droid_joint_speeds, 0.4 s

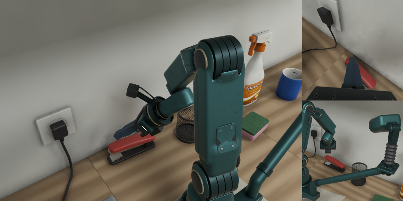R joints 15 8 134 80 32 62, 287 42 99, 58 39 -72, 56 -83 0, 0. Camera -190 283 641, 63 -46 -63, -58 -81 1

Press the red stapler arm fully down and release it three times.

[0.02, 0.06, 0.01, 0.10, 0.00, -0.14, 1.00]
